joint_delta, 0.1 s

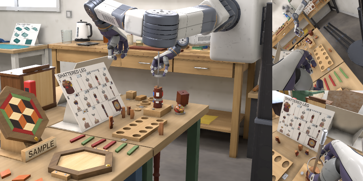R joints 22 66 -34 101 84 -43 14, 525 -300 203, -8 45 -89, 98 18 0, 28, tips 15 16 124, 15 74 125, 6 45 63, -10 43 56, -22 42 51. L joints 50 82 -42 111 -59 83 116, 400 330 370, 0 0 -100, 3 100 0, 23, tips 16 -21 107, 17 -73 108, 6 -44 74, -10 -40 66, -21 -39 59. Torso joints 817. Base. Camera -315 1531 587, 46 -86 -23, -88 -47 0

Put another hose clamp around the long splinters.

R485479485472492529474485t502516498i502485497m500500500r500499500l500500500 L499500500500500499499499t500500499i500500500m501500500r500500500l500500500 B500500500
